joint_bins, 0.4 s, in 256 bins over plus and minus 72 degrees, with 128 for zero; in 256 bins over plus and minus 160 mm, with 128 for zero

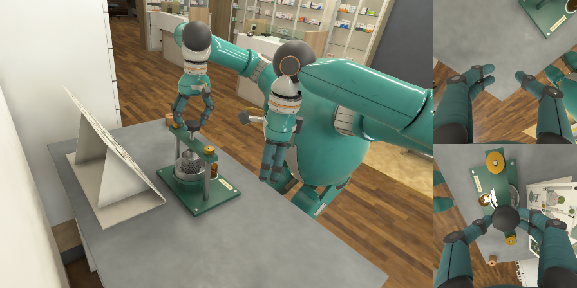R joints 134 40 -74 84 -71 99 -108, 493 13 242, 1 1 -100, 100 5 1, 42, tips 0 -30 145, 12 29 146, -12 30 146. L joints 129 93 -75 113 -65 102 -78, 429 289 250, 0 0 -100, -65 -76 0, 35, tips 0 26 145, 12 -25 146, -12 -25 146. Torso joints 377. Base. Camera 772 640 590, -43 -74 -52, -89 46 8

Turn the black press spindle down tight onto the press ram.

135 129 117 128 136 121 215 55 128 131 127 128 125 128 128 127 128 128 128 128 128 128 128 128 70 128 128 128 128 128 128 128 128 128 128 128 128 128
